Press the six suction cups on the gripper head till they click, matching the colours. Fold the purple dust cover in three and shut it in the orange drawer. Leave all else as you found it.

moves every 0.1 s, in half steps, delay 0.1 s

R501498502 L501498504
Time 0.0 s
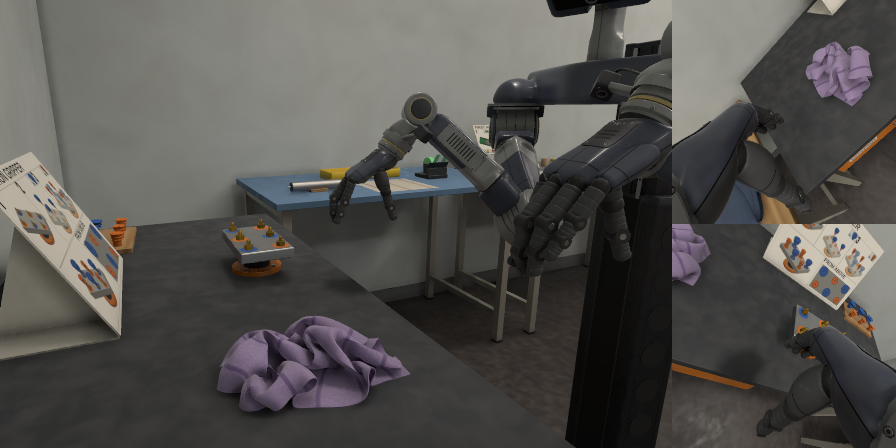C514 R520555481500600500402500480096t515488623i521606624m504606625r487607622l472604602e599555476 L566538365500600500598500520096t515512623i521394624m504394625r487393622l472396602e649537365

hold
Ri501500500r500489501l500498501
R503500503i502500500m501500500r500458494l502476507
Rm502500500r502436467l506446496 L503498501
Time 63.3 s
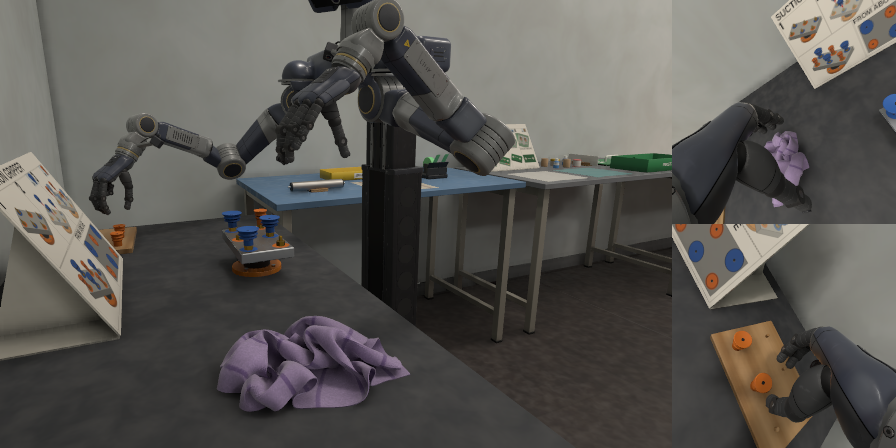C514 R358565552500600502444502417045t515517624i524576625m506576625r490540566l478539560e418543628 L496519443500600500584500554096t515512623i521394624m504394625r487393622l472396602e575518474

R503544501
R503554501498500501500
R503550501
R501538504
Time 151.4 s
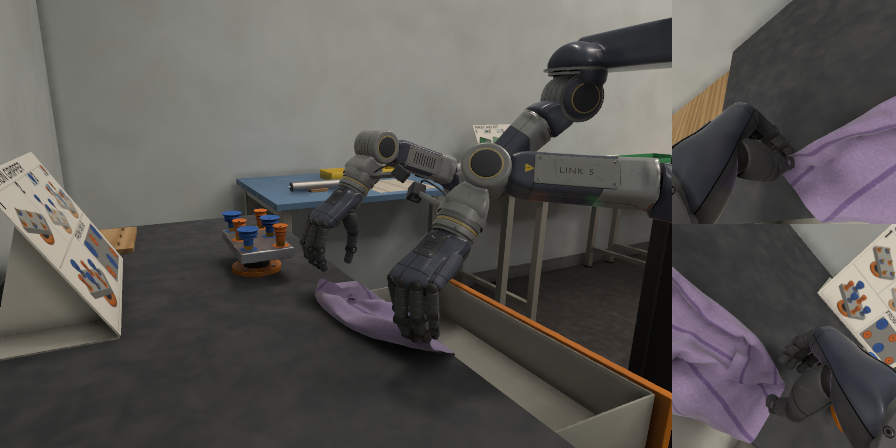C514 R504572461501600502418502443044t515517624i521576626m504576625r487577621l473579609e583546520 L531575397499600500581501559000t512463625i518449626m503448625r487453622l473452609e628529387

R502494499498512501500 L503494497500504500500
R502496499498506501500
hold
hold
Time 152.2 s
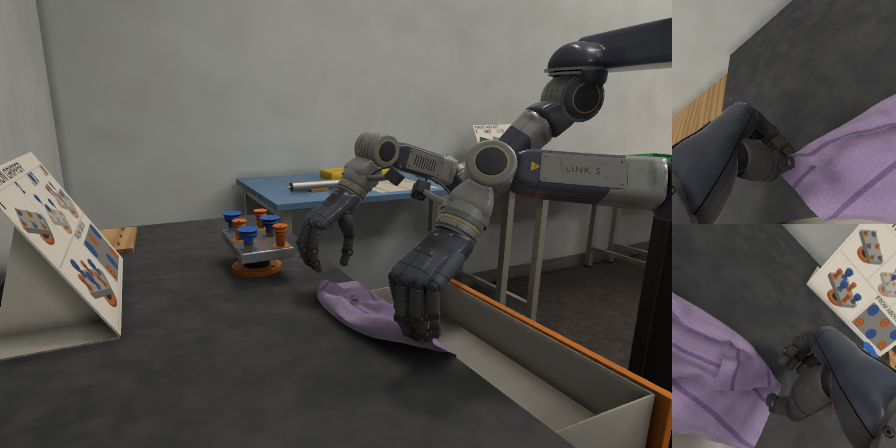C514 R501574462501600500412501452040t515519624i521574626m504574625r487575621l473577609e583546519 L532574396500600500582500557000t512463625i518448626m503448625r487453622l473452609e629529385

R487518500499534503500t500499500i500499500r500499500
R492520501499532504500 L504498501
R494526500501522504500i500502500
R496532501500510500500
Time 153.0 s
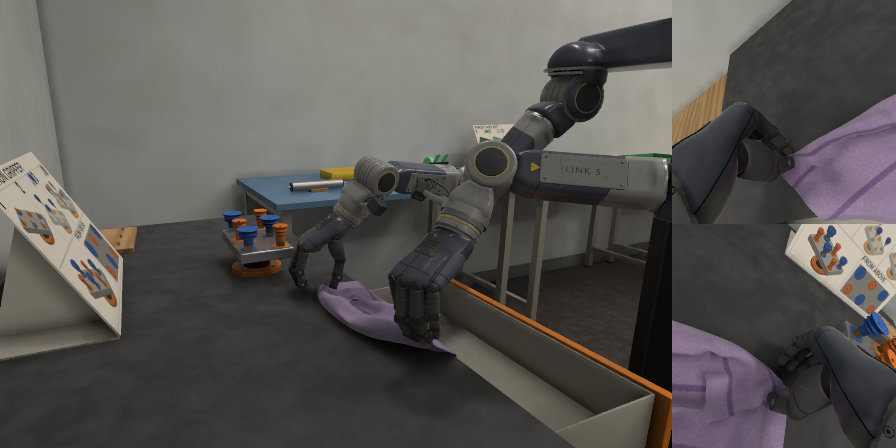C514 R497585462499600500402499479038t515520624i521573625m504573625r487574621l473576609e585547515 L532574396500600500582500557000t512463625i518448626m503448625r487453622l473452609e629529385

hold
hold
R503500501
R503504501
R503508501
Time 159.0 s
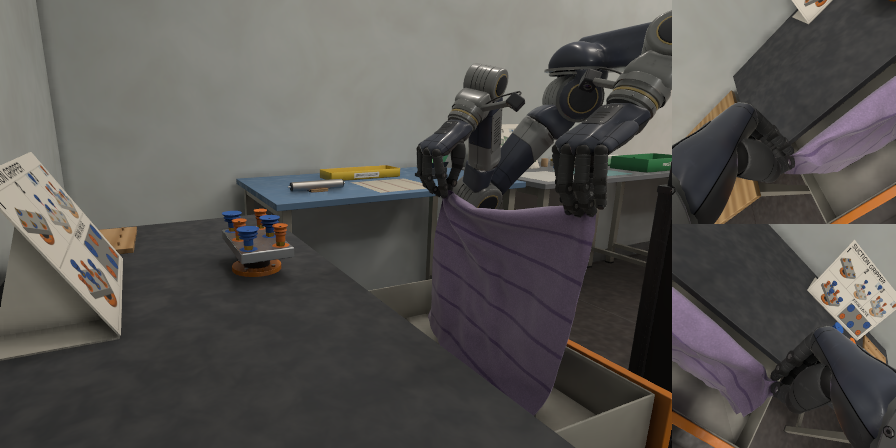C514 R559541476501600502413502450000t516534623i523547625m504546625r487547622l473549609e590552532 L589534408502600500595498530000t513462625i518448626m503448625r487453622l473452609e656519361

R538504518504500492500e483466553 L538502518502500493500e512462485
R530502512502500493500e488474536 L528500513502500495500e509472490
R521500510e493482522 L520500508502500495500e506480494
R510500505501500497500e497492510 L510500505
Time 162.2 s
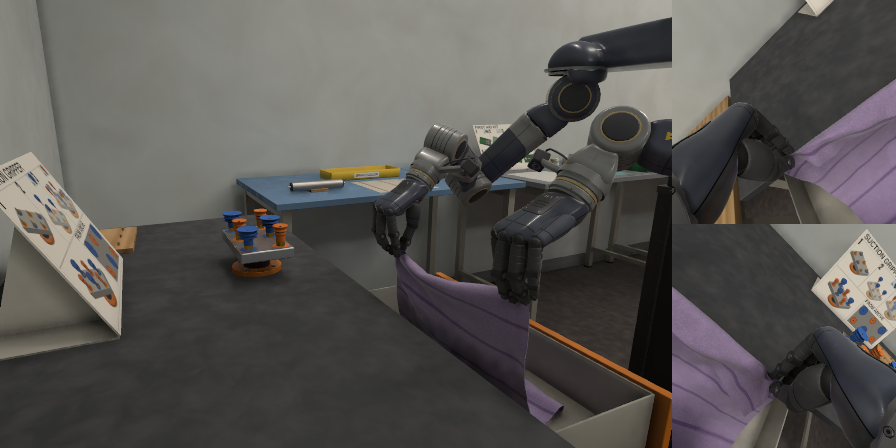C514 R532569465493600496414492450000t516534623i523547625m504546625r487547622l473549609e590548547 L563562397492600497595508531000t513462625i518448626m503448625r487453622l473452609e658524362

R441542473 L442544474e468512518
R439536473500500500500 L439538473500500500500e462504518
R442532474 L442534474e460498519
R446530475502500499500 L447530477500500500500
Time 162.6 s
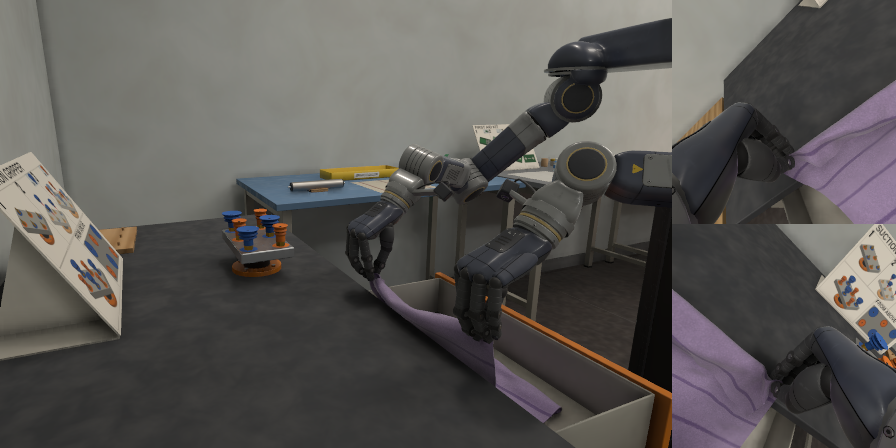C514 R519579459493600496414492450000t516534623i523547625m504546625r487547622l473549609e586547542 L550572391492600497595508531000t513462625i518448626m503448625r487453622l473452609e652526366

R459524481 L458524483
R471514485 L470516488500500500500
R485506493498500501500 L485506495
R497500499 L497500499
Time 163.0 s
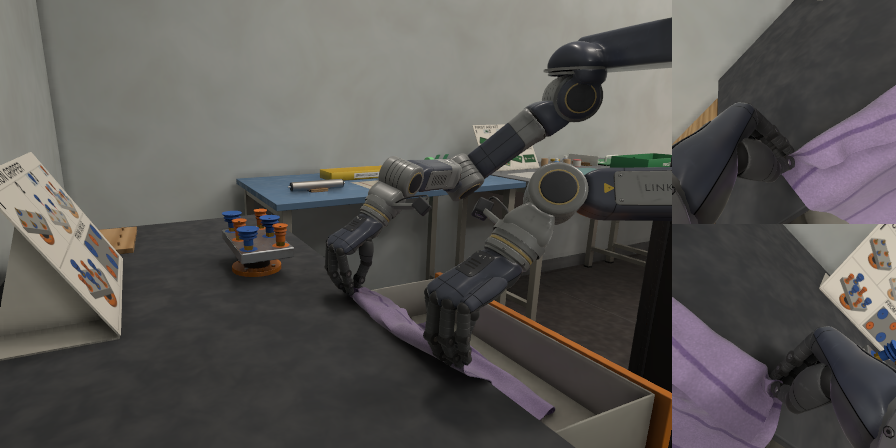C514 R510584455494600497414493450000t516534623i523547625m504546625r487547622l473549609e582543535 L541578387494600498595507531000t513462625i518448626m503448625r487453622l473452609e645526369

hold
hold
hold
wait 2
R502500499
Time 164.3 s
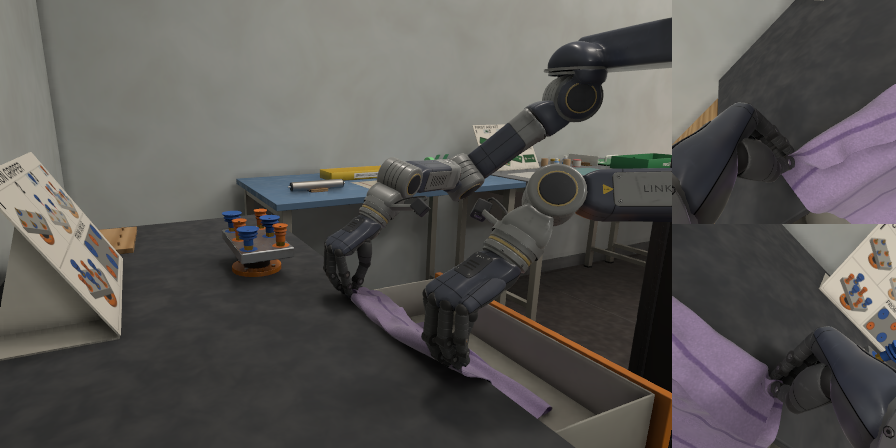C514 R510584455494600496414493450000t516534623i523547625m504546625r487547622l473549609e581543534 L541578387493600498595507531000t513462625i518448626m503448625r487453622l473452609e644526370

R453496481493500511500e483482476 L476506485
R448496481494500513500e482478475 L473506484502500499500
R454496485493500511500 L476506487
R465496487495500508500 L483504489
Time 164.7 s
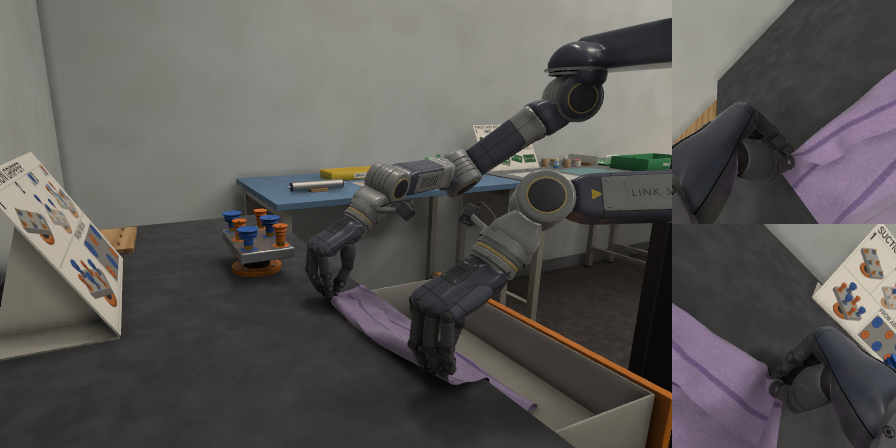C514 R500583451487599493414485450000t516534623i523547625m504546625r487547622l473549609e578539529 L535579384494600498595507531000t513462625i518448626m503448625r487453622l473452609e641525372

R477496489496500508500 L489502493
R485496495t501516495i497491496m500498498r500502500l499502500 L494500496
Rt500505498i499504500m500509500r499512501l498509501
Rt499492501i501519501m500521501r499521501l498521501
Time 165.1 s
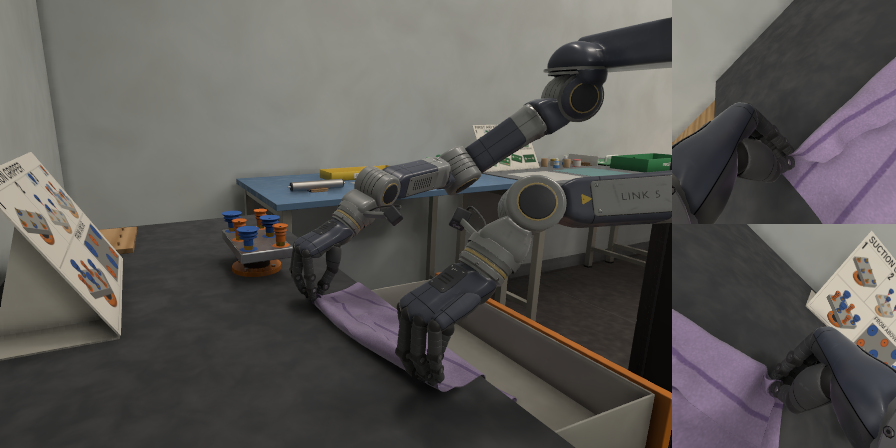C514 R493583448483598490415480451000t516534623i522547625m504546625r487547622l473550609e577537526 L532580382494600499595506531000t513462625i518448626m503448625r487453622l473452609e638524374

Rt500486501i500523500m500525502r499523500l500522500
Rt500484502i499521500m500519500r501515499
Rt500491501i499511500l501507499
Rt500497500m500502499r501502500l501503499
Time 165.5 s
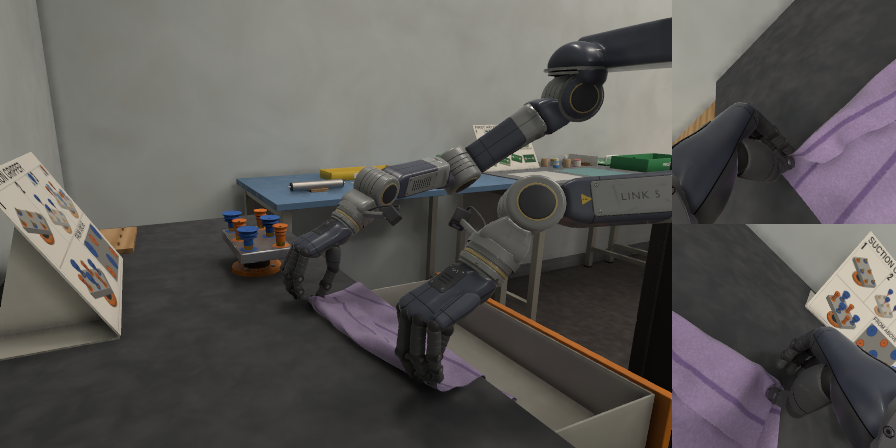C514 R493583448482598490415480451031t515524624i521569625m504570626r487571622l472572610e577537526 L532580382493600498595507531000t513462625i518448626m503448625r487453622l473452609e638524374

hold
hold
Ri500499500
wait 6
R503490501
R504472501499502498500
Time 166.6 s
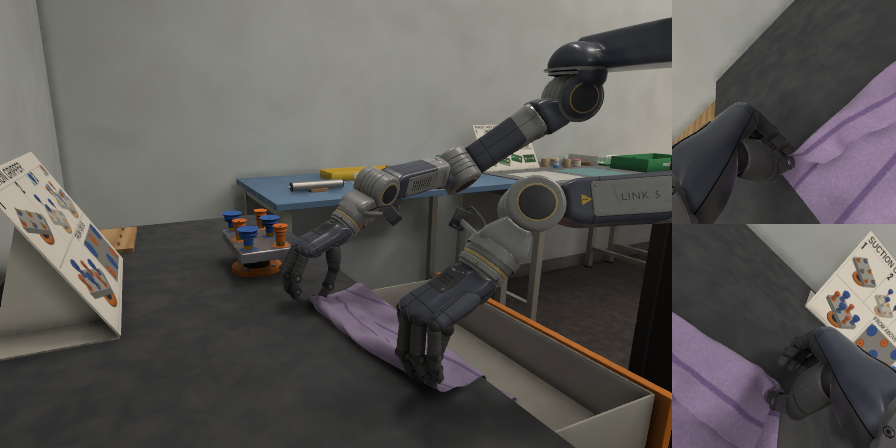C514 R493583448482598490415480451036t515521624i521572625m504572625r488573622l473575609e577537526 L532580382494600498595507531000t513462625i518448626m503448625r487453622l473452609e638525374

R510456505502504495500
R520446508504506492500
R528452511505510490500
R530470512507516485500
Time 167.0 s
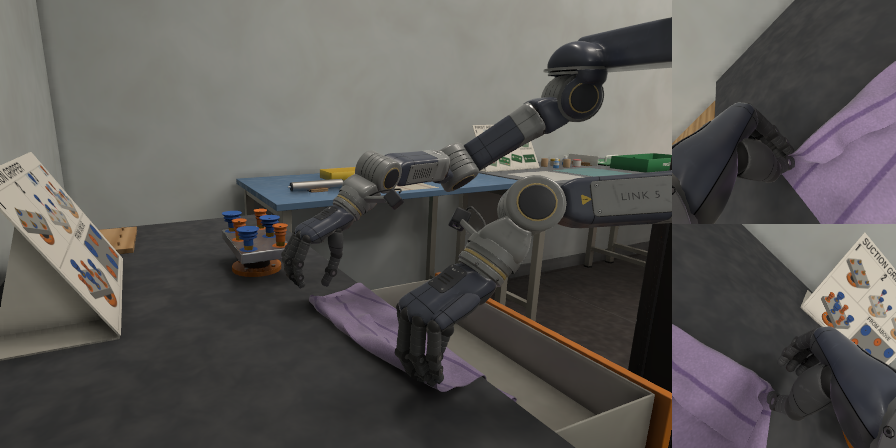C514 R495575449485599492413483453036t515521624i521572625m504572625r488573622l473575609e575535527 L532580382494600498595507531000t513462625i518448626m503448625r487453622l473452609e638524374

R531486514508518482500
R529492511507516485500
R525494510505512490500e492488496
R520496508504508492500
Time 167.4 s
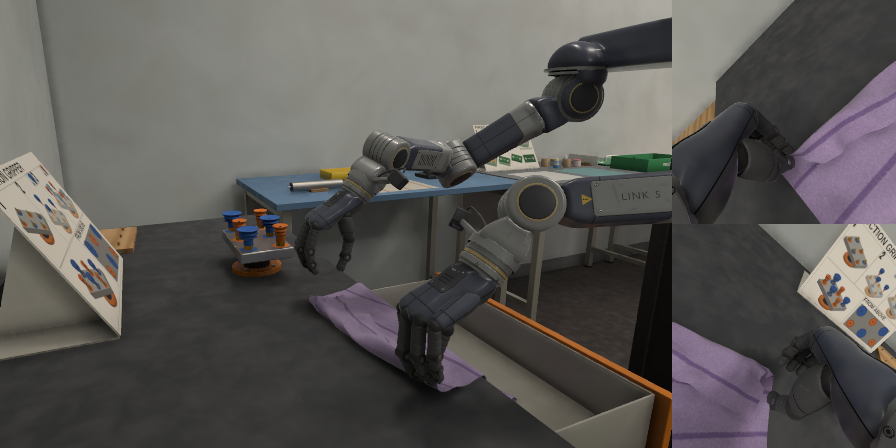C514 R502571452496600498407496464036t515521624i521572625m504572625r488573622l473575609e574533526 L532580382494600498595507531000t513462625i518448626m503448625r487453622l473452609e638524374

R513498506502504495500
R507498502501502497500
hold
hold
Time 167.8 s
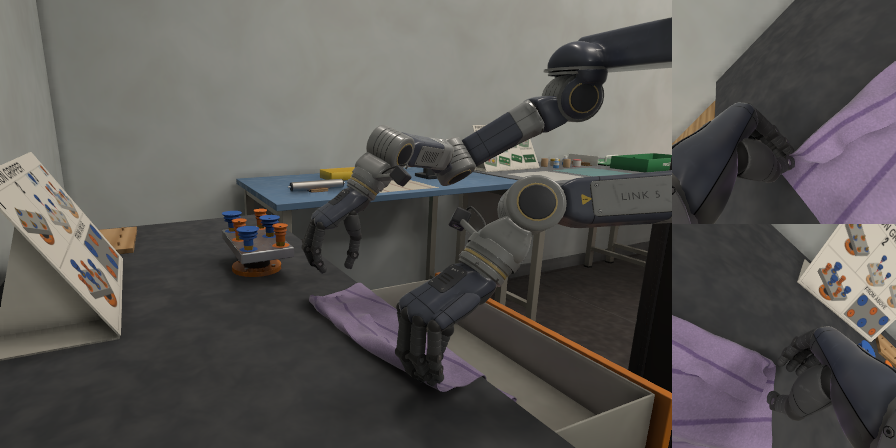C514 R504571453500600500405500468036t515521624i521572625m504572625r488573622l473575609e574532527 L532580382493600498595507531000t513462625i518448626m503448625r487453622l473452609e638525374

R504512494
R509528488500498500500
R513544483499494503500
R514554480499492504500
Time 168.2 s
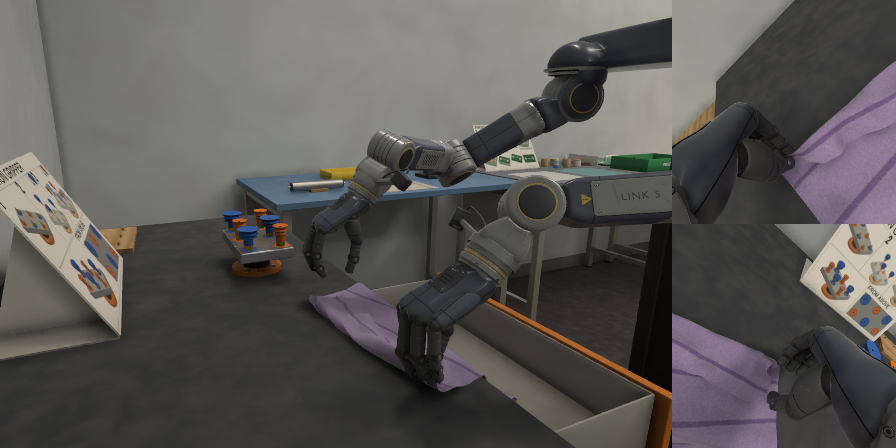C514 R505573452500600500406500467036t515521624i521572625m504572625r488573622l473575609e574533526 L532580382493600498595507531000t513462625i518448626m503448625r487453622l473452609e638525374

R510546486
R507532495
R504522501
R503514501499500503500
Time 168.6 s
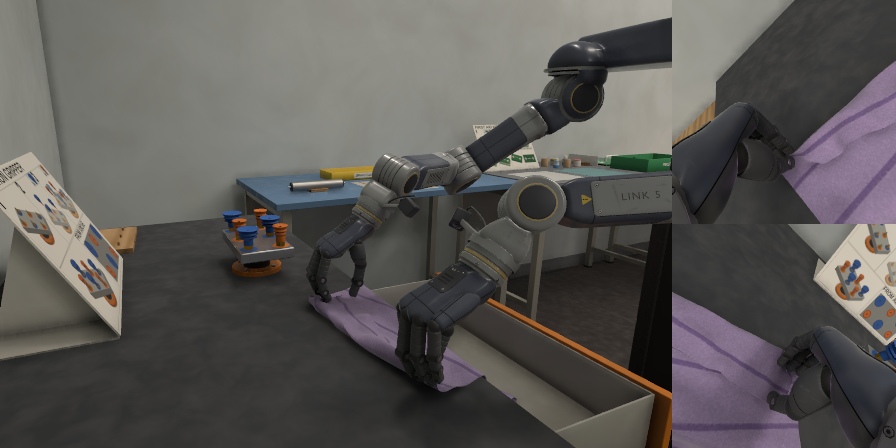C514 R507583448498600500407498464036t515521624i521572625m504572625r488573622l473575609e577538524 L532580382494600498595507531000t513462625i518448626m503448625r487453622l473452609e638524374

R501506502
R501500502500500500500
Rt500501500
R503500501
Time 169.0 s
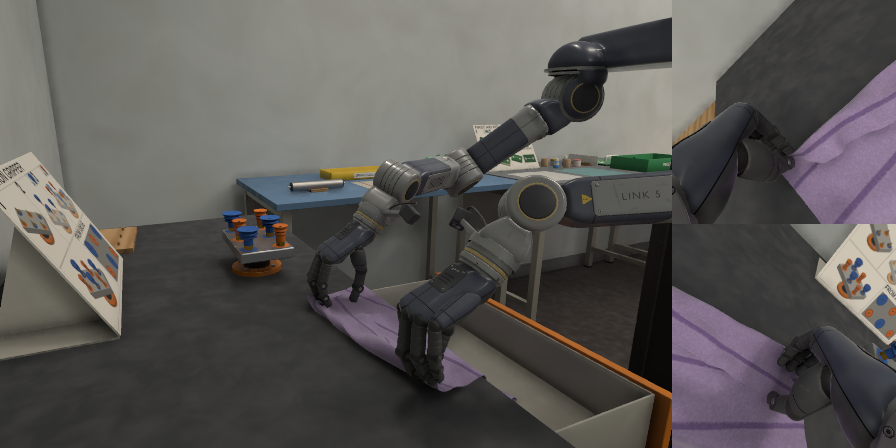C514 R507585448498600499407498464036t515521624i521572625m504572625r488573622l473575609e577538524 L532580382493600498595507531000t513462625i518448626m503448625r487453622l473452609e638525374

hold
R503502501m501501500
R503504501
R503506501
R501508502t499501501i500498500m500499501r500498500l500498500
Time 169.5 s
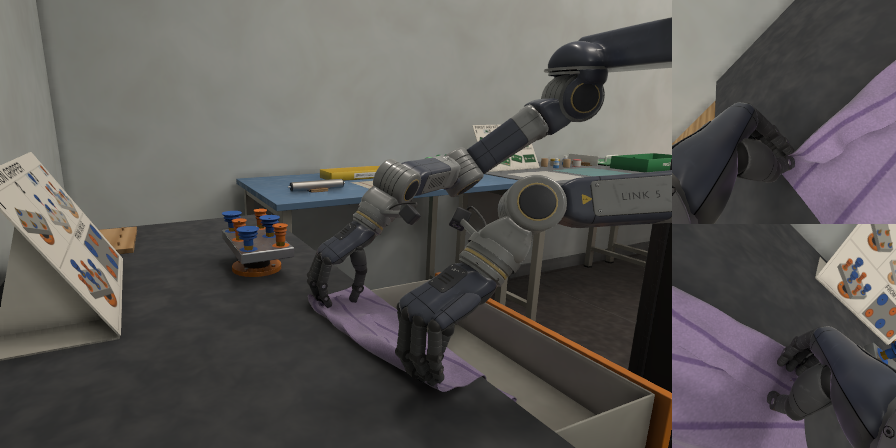C514 R507585448498600499407498464036t515521624i521572625m504572625r488573622l473575609e577538524 L532580382493600498595507531000t513462625i518448626m503448625r487453622l473452609e638525374

Rt500504500i500495500m500496500r500495500l500495500
Ri500495500r500495500l500495500
R501510502t500506500i500495500m500495500r500494500l500495500
Ri500495500m500496500r500494500l500495500
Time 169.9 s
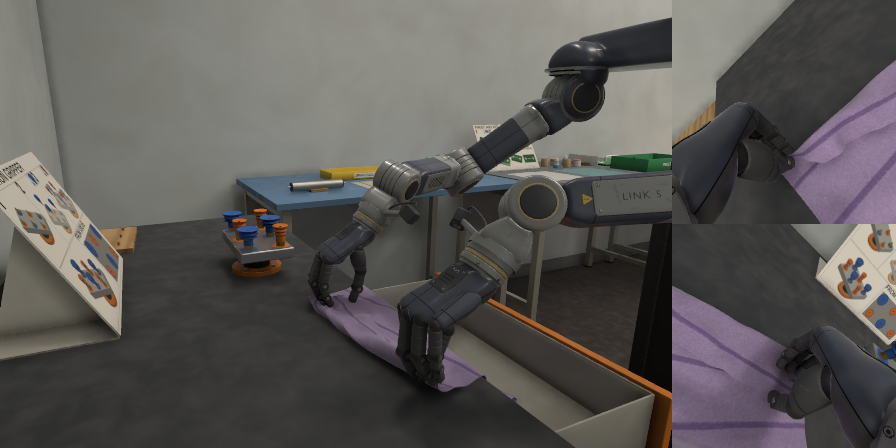C514 R507585448498600499407498464030t515523624i521567625m504569625r488568622l473570609e577538524 L532580382493600498595507531000t513462625i518448626m503448625r487453622l473452609e638525374

Ri500495500m500496500r500494500l500495500
Rt500506500i500495500m500495500r500494500l500496500
Rt501506500i500494500r500494500l500496500
R501512504t501507500i500494500m500496501r500494500l500496500
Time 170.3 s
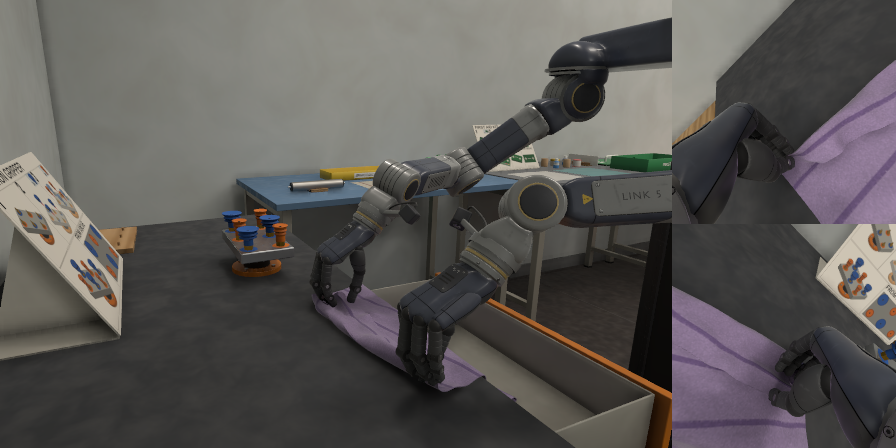C514 R507585448498600499407498464021t514526625i521561626m504564625r488561622l473565609e577538523 L532580382493600499595507531000t513462625i518448626m503448625r487453622l473452609e638525374

Rt501507500i500494500m500496501r500494500l500496500
R501510504t501502500i500494500m500495500r500494500l500496500
Ri500494500m499494500r500494500l500496500
Ri500494499m499494499r500494500l500496500
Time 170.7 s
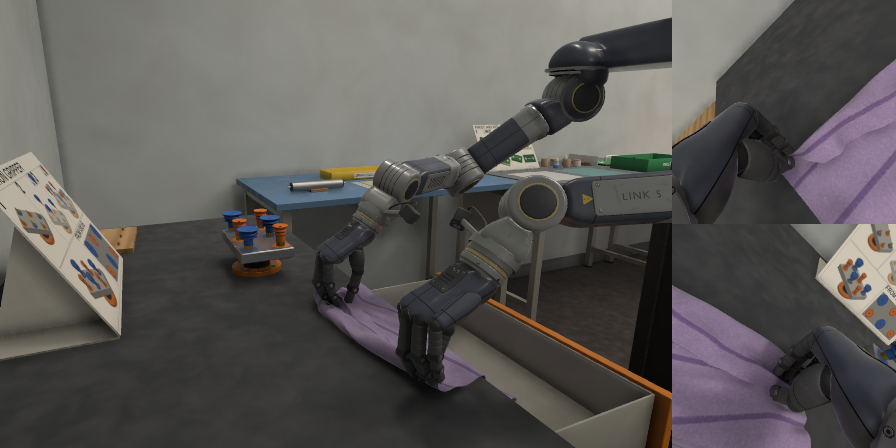C514 R507585448498600499407498464012t515530625i521555626m504559625r487553622l473560609e577538524 L532580382493600498595507531000t513462625i518448626m503448625r487453622l473452609e638525374

R503512503i500493499m500495500r500494499l500496500
Rm500495500l500496500
Rm500495500l500496500
Rm500495500l500496500
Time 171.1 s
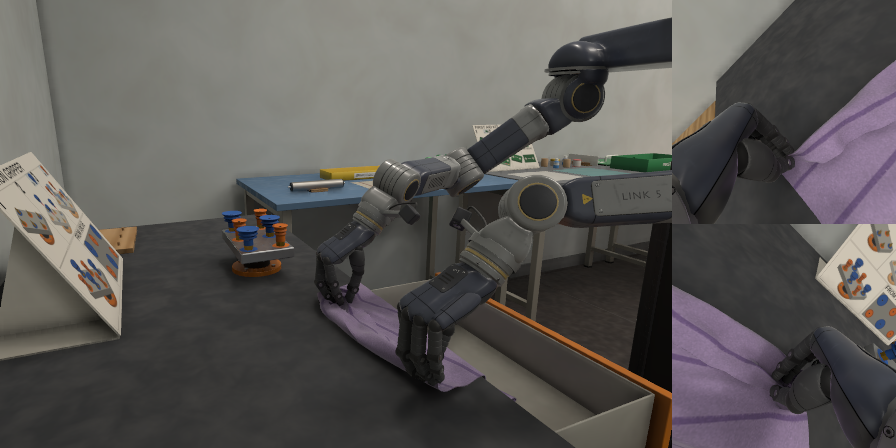C514 R507585448497600499407497464005t515530625i521548625m504553625r487547621l473555609e577538524 L532580382493600498595507531000t513462625i518448626m503448625r487453622l473452609e638525374

Rm500495500l500496500
Rt501509498m500499499l500496500
Rt502518495i499495498m500498498
Rt503525492i499491497m501497498
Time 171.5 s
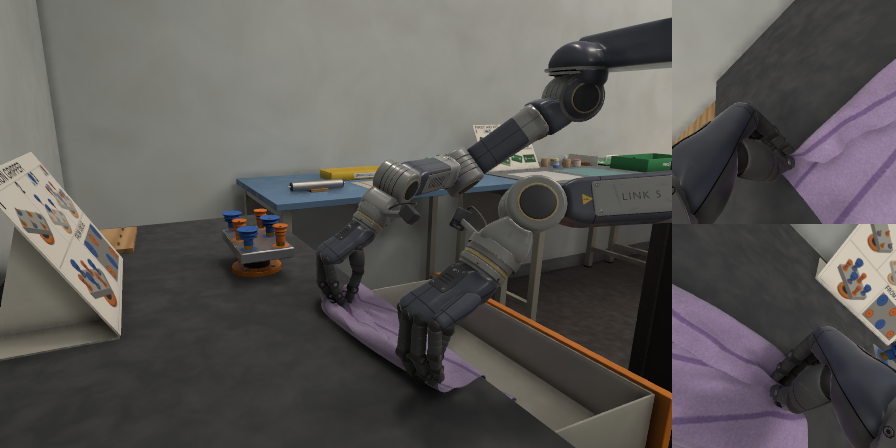C514 R507585448498600499407497464002t515531625i521547624m504549625r487547621l472550609e577538524 L532580382493600498595507531000t513462625i518448626m503448625r487453622l473452609e638525374

Rt503523492m501496498
Ri498489495
Rt502522492i497489495m500496499
hold
hold
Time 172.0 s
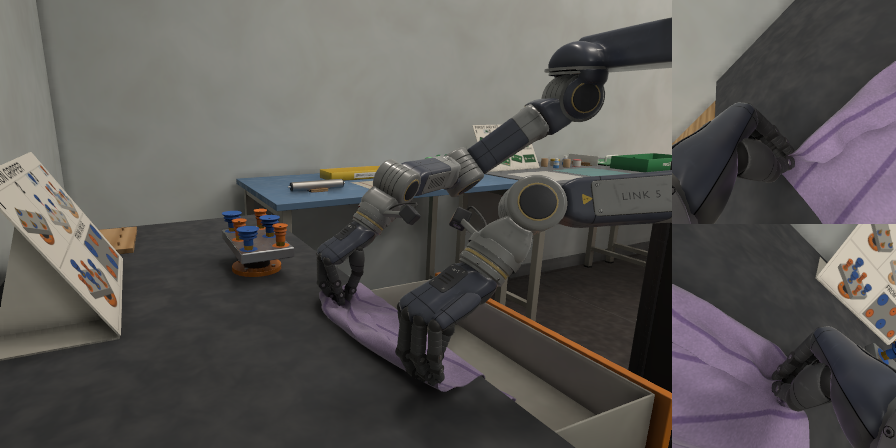C514 R507585448498600499407498464000t514536624i521547624m504547624r487547621l473549609e577538524 L532580382493600499595507531000t513462625i518448626m503448625r487453622l473452609e638525374

R501500504t503523492i498489495m500496498 L501494502
R501488504 L503488501
R501470502 L504482499
R503456501m501495498 L504478499
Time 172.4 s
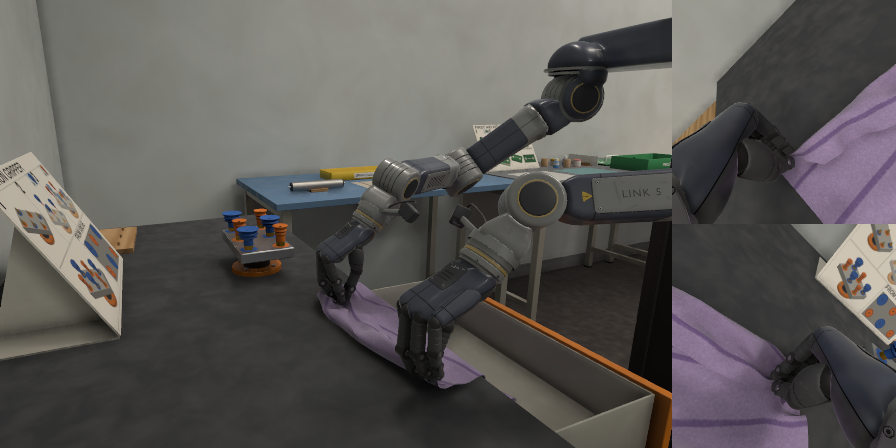C514 R507584449498600500407498464000t515536624i523546624m504547624r487547621l473549609e577538524 L532579382494600499595507531000t513462625i518448626m503448625r487453622l473452609e638524374

R504454501 L504476501
R503464501t502523491 L504480501
R503474501 L504486501
R500482500 L503492501
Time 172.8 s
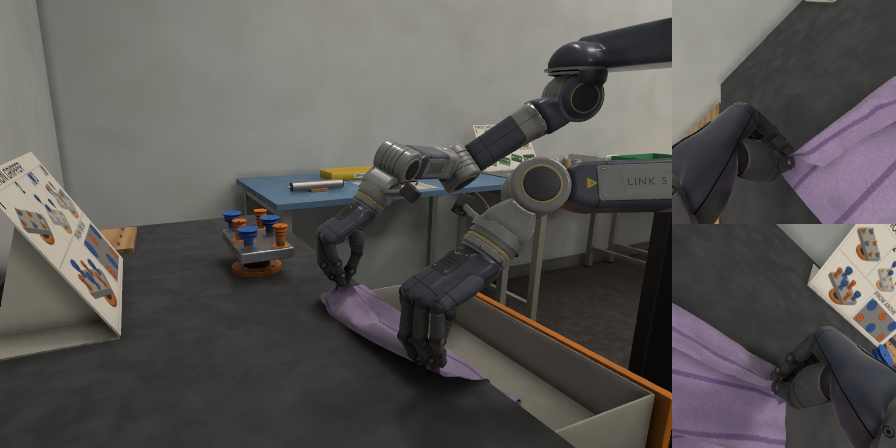C514 R507576449498600499407498464000t515536624i524546624m504546625r487547621l473549609e576536524 L533574382493600498595507531000t513462625i518448626m503448625r487453622l473452609e638523373

R500488500
L503498501
R504498501 Le496492499
hold
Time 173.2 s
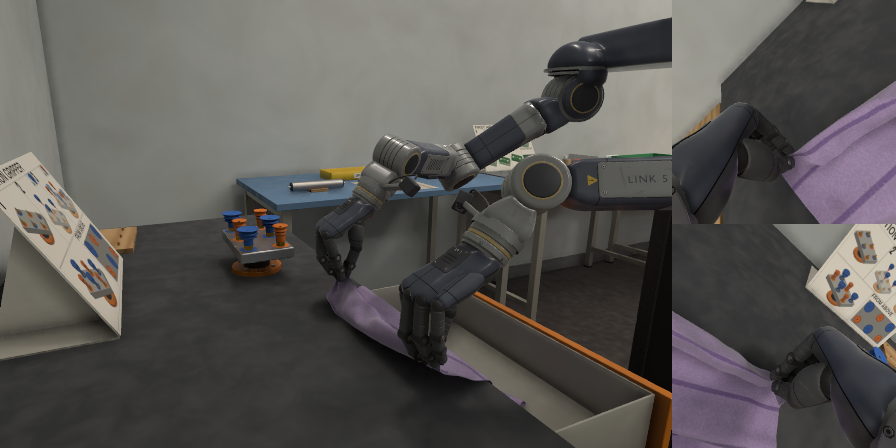C514 R507574448498600500407498464000t515536624i524546624m504546625r487547621l473549609e575535524 L533574382494600498595507531000t513462625i518448626m503448625r487453622l473452609e639522372

R503500501
hold
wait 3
R503484501 L504482501
R503466503 L507464502
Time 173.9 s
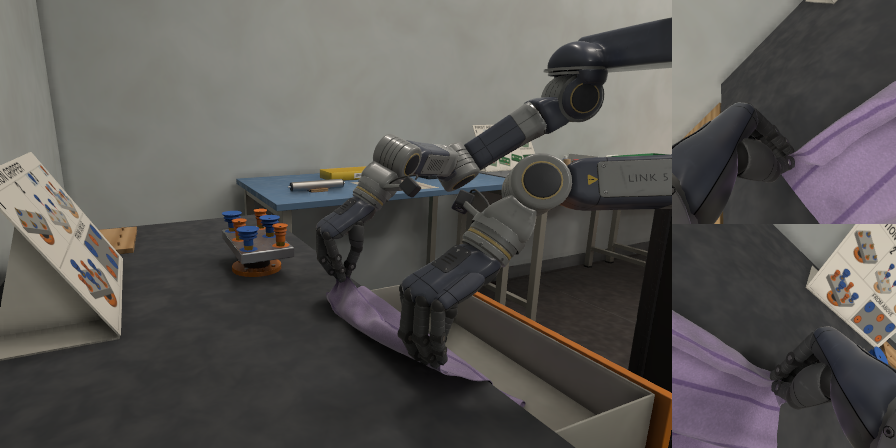C514 R507574448498600499407498464000t515536624i524546624m504546625r487547621l473549609e575535524 L533574382494600499595507531000t513462625i518448626m503448625r487453622l473452609e639521372

R512444510499498503500e490482512 L515444505
R521428516499494503500e492482524 L526430512498498501500
R532422523498492505500e495486532 L539420520499496503500
R540422528496490506500 L548422525499496503500
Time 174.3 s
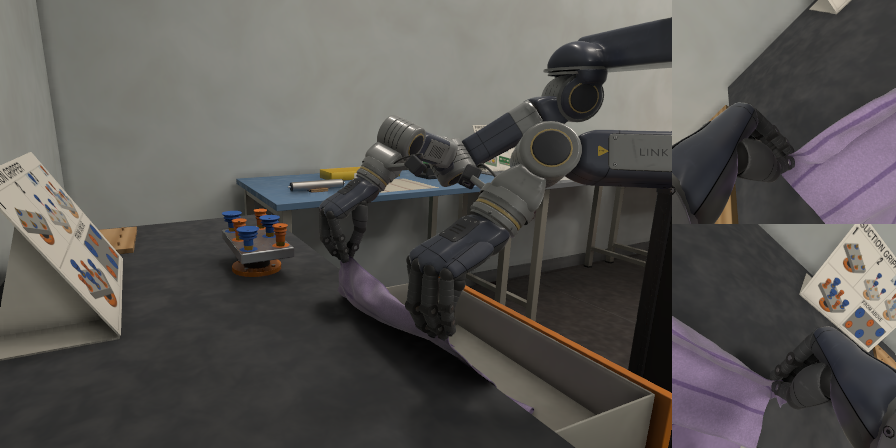C514 R509563450496600499408496462000t515536624i524546624m504546625r487547621l473549609e574532528 L535563383493600498595507531000t513462625i518448626m503448625r487453622l473452609e640517369

R543422529496488508500 L550422526499496503500
R542420527498488507500 L548420527499498503500e517466481
R539420526498492505500 L546420526499500504500e513466484
R537420525498494505500 L545420524498502505500e514468486
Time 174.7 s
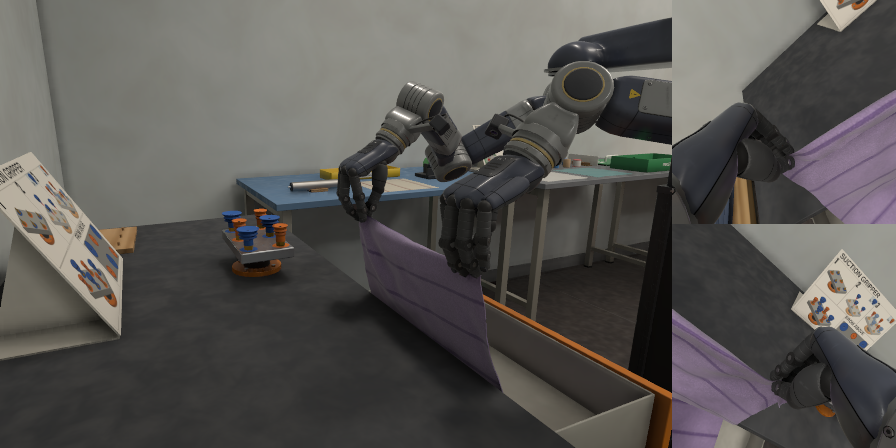C514 R517546456491599496412490455000t515536624i524546624m504546625r487547621l473549609e574531536 L546545388490599497594510534000t513462625i518448626m503448625r487453622l473452609e646511364

R534424524498496505500 L542424521498502505500e511470490
R531430521497496503500 L537430520498502505500e511466490
R525440516497496503500 L530442517499502504500
R520452514499498503500 L524452513499504503500
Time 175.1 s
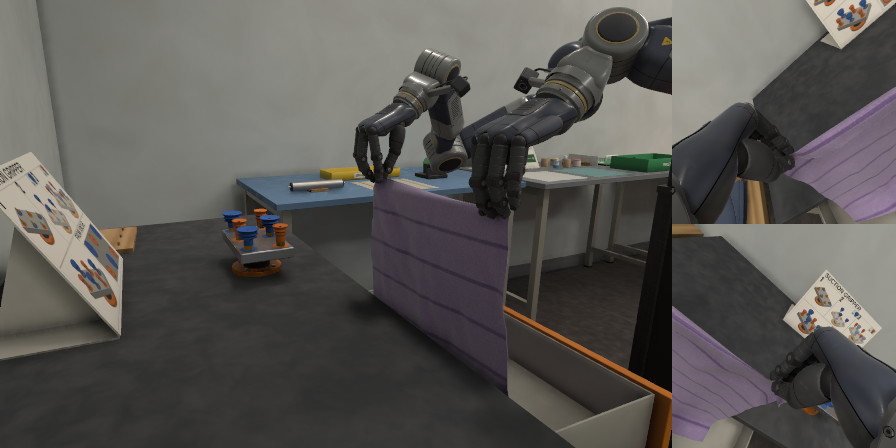C514 R524529460487599493414485452000t515536624i524546624m504546625r487547621l473549609e572526540 L554529393486599495593515533000t513462625i518448626m503448625r487453622l473452609e649504361

R515464512499500503500 L518464508
R512474509 L515474507
R508484505 L510486505501500502500
R503494503500498500500 L504494501
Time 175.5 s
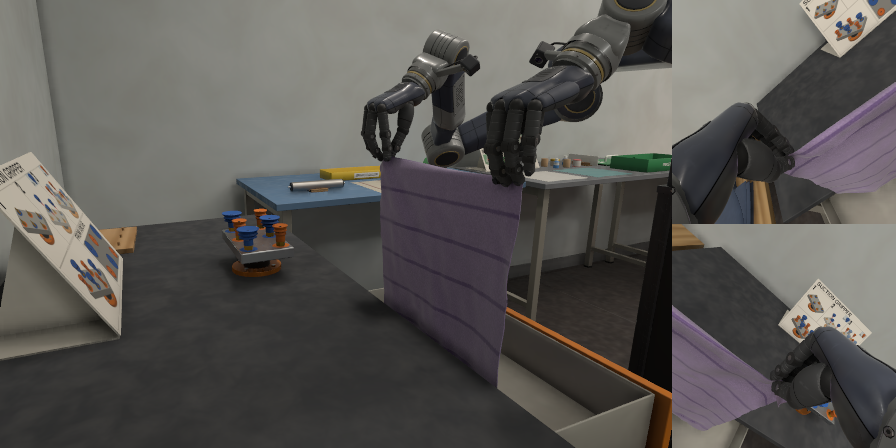C514 R527521463485599491414483451000t515536624i524546624m504546625r487547621l473549609e571523541 L558521395484599494594517531000t513462625i518448626m503448625r487453622l473452609e650501360

hold
hold
hold
R503500501
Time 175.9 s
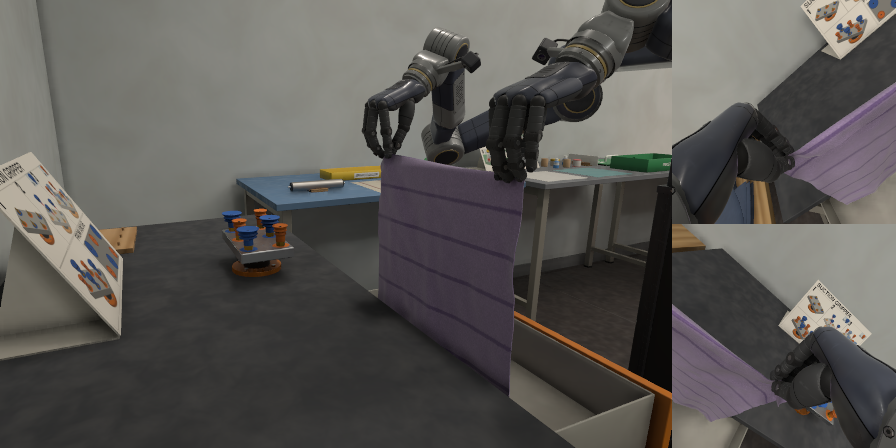C514 R528521463485599491415483451000t515536624i524546624m504546625r487547621l473549609e571523541 L558520395483598495593517531000t513462625i518448626m503448625r487453622l473452609e651501360

hold
hold
hold
hold
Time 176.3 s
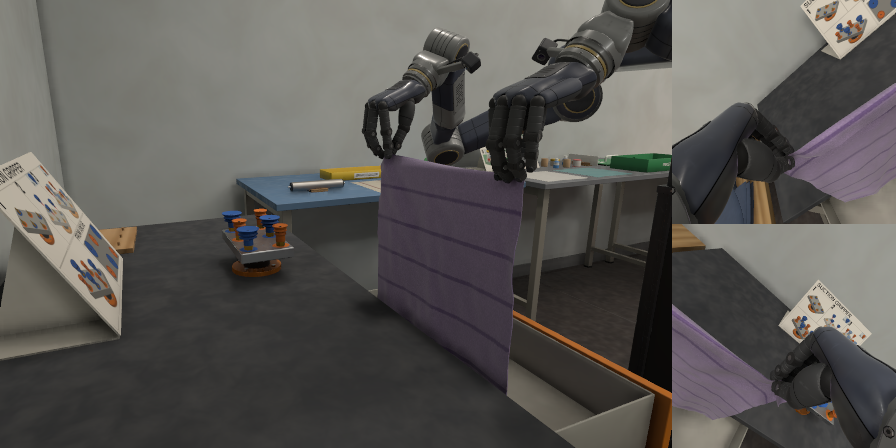C514 R528521463485599491415483451000t515536624i524546624m504546625r487547621l473549609e571523541 L558520395483598495593517531000t513462625i518448626m503448625r487453622l473452609e651501360

hold
L503498501
hold
R503498501
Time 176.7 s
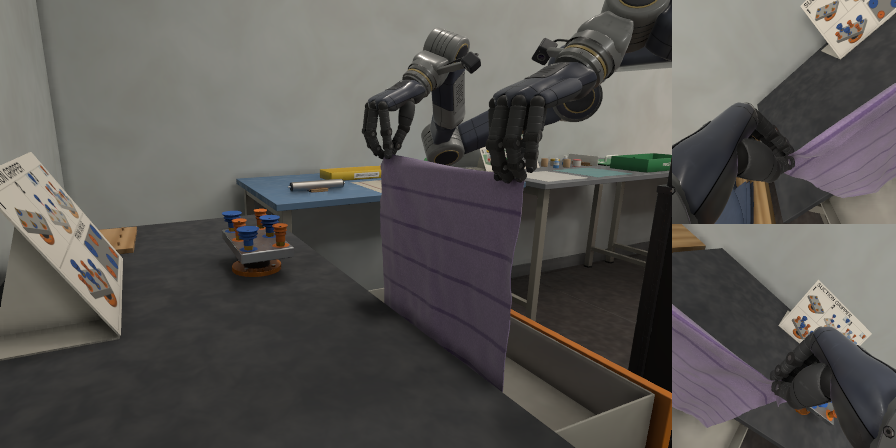C514 R528521463485599491415483451000t515536624i524546624m504546625r487547621l473549609e571523541 L558520395483598495593517531000t513462625i518448626m503448625r487453622l473452609e651501360

R513502506502500499500 L513502506499500498500
R528508511503500497500e503502509 L528508511501500496500
R544514520504500492500e506504517 L543516518503500490500
R554518525505500490500 L554518525503500490500
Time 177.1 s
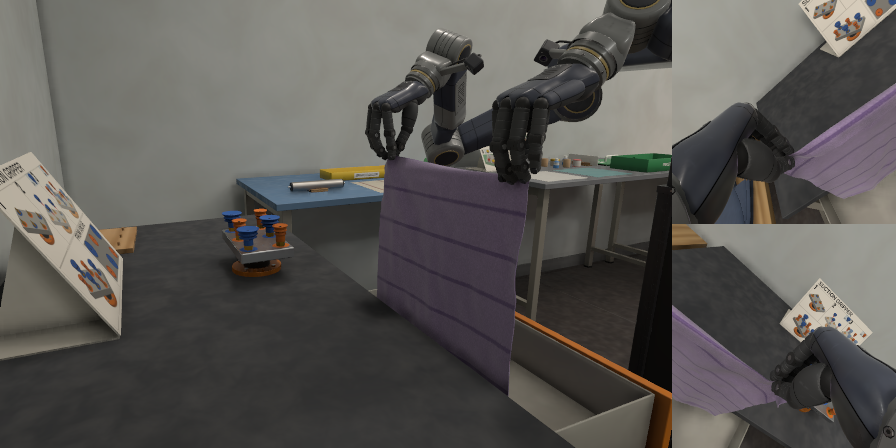C514 R530522464486599492415484450000t515536624i524546624m504546625r487547621l473549609e572523542 L561521396485599495594516531000t513462625i518448626m503448625r487453622l473452609e651501360

R559520527507500489500 L561520527502500489500e518504491
R559522527507500489500 L561522527504500488500e515500495
R560522525507500489500 L558522526504500488500
R558522526507500489500e509508518 L558522526504502488500
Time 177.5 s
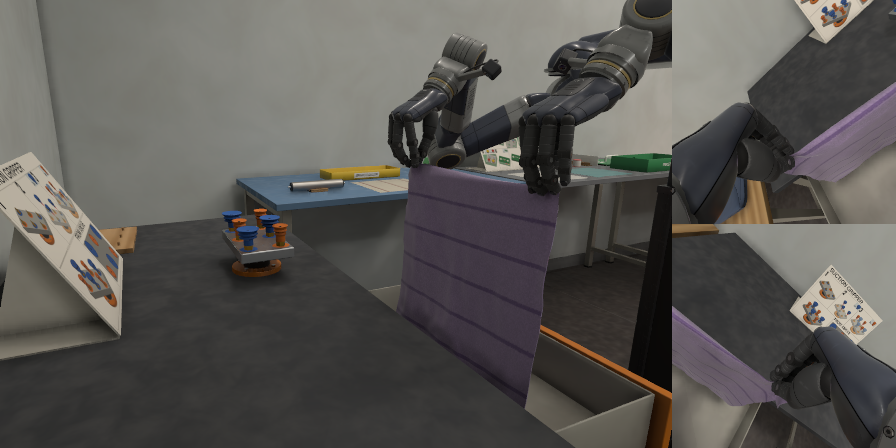C514 R543526470494600496414493450000t515536624i524546624m504546625r487547621l473549609e574526546 L573526402493600497595507531000t513462625i518448626m503448625r487453622l473452609e655502358

R554530525508500486500e507492530 L555528523505502483500
R548538521511500483500e503480533 L548540521507500478500
R543546518513500478500e502470533 L542548521508500476500
R538552516515500476500e501466532 L538552518508500474500
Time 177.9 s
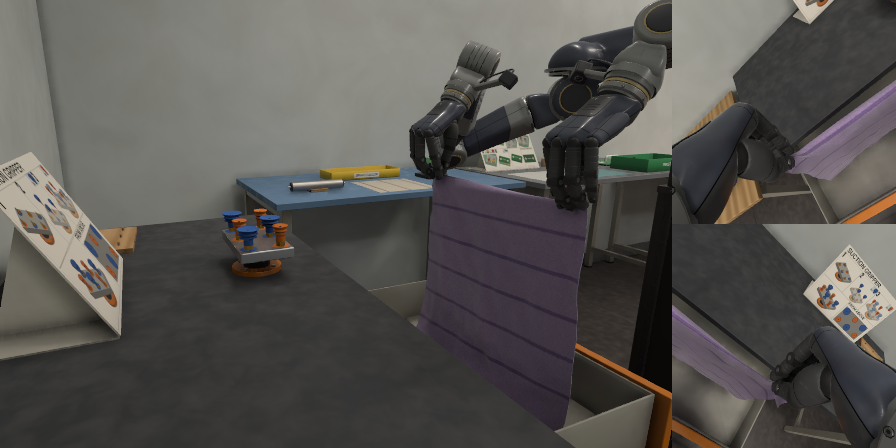C514 R555533475504600502413504450000t515536624i524546624m504546625r487547621l473549609e576526551 L585533407505600502595495531000t513462625i518448626m503448625r487453622l473452609e657504358

R536554517514500474500e501464532 L536554517507500472500
R536554517514500474500e500468523 L535552515509500473500
R531546514511500479500e500480513 L531544514507500478500
R523532511509500484500e501498502 L525534510505500483500
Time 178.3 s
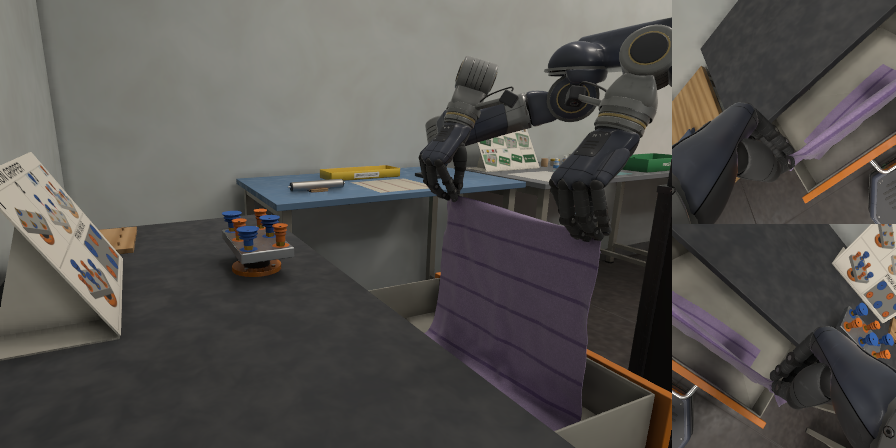C514 R563545479522597513416526452000t515536624i524546624m504546625r487547621l473549609e576519558 L594545411525597508592474530000t513462625i518448626m503448626r487453622l473452609e657509358

R513518506505500492500e500502500 L515520505502500489500
L507506502
R503500501
hold
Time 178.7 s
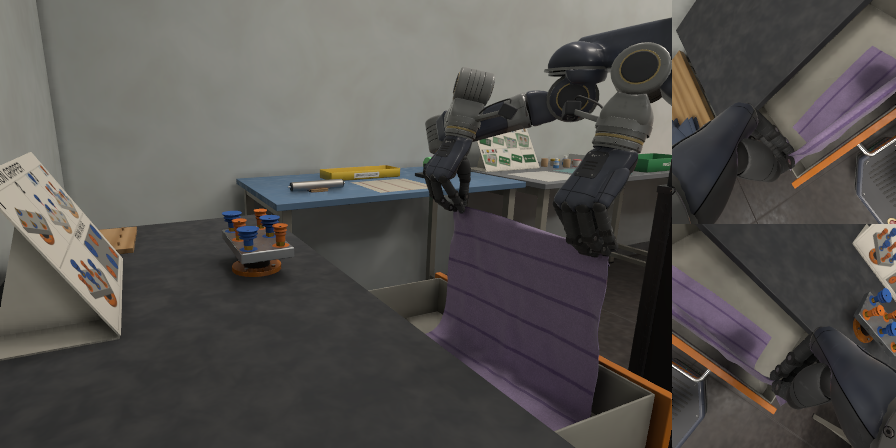C514 R566550480529594517419534453000t515536624i524546624m504546625r487547621l473549609e576518558 L597550413533594510589465529000t513462625i518448626m503448626r487453622l473452609e656511359

hold
hold
hold
hold
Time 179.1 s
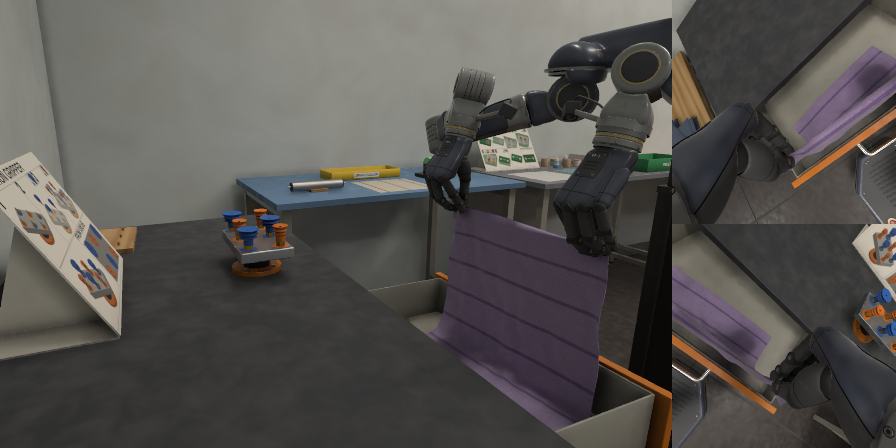C514 R567550480529594517419534453000t515536624i524546624m504546625r487547621l473549609e576518558 L597549413533594510589465529000t513462625i518448626m503448626r487453622l473452609e656511359

hold
hold
hold
hold
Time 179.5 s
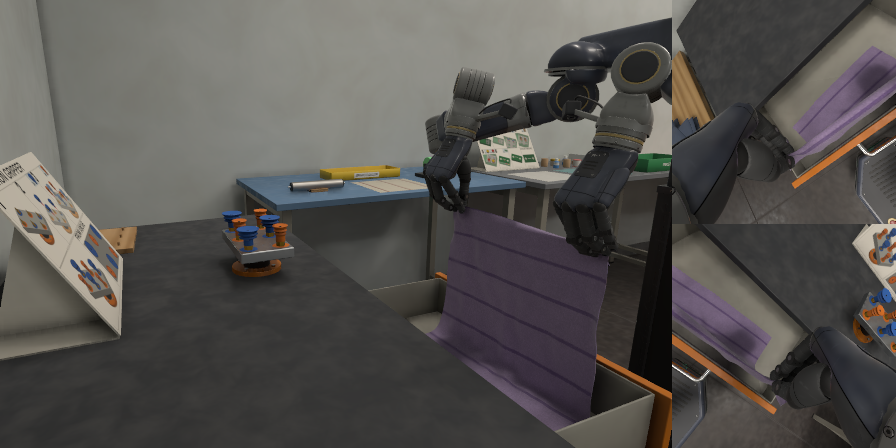C514 R567550480529594517419534453000t515536624i524546624m504546625r487547621l473549609e576518558 L597549413533594510589465529000t513462625i518448626m503448626r487453622l473452609e656511359

R492512496498500505500 L492512496499500504500
R480528492495500508500 L484528491498500511500
R471542489492500514500 L476542487495500515500
R465550485491500516500 L472548487494500517500
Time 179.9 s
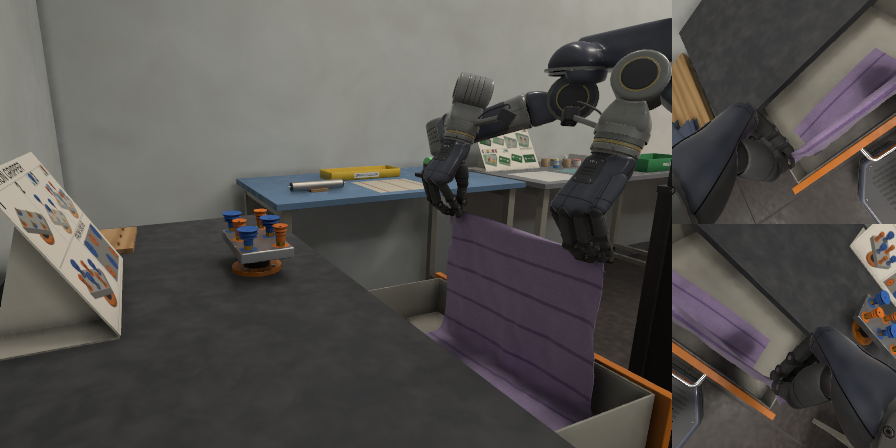C514 R564553479527595515418531452000t515536624i524546624m504546625r487547621l473549609e577520559 L595553412529595509590469530000t513462625i518448626m503448626r487453622l473452609e657513359

R464552483490500519500 L469552486494500519500e520528501
R462554484490500519500 L469554486495500521500e520528503
R462554484490500519500 L469554486495500521500
R462554484490500519500 L469552486493500522500
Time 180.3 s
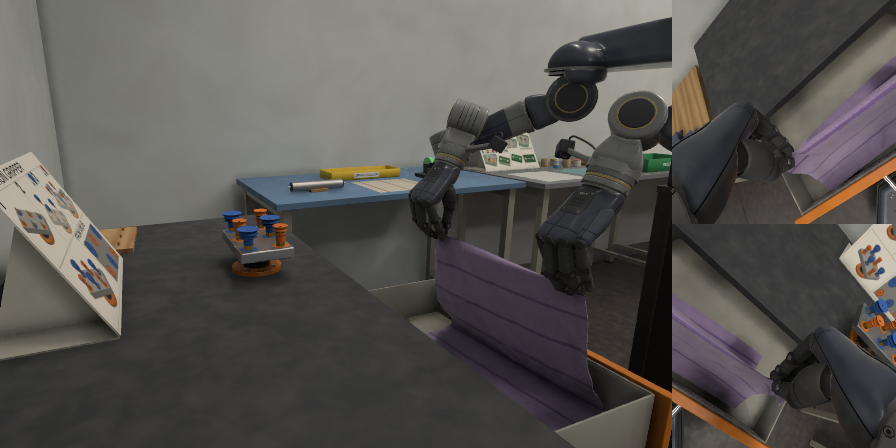C514 R556565475515599509415517451000t515536624i524546624m504546625r487547621l473549609e581527560 L587564408517598505594483531000t513462625i518448626m503448626r487453622l473452609e661519360

R462554484490500519500e520530503 L469552484492500520500
R462554484490500519500 L469554484494500519500
R462554484490500519500 L469554486495500521500
R463554486490500519500 L469554486493500522500e516536513
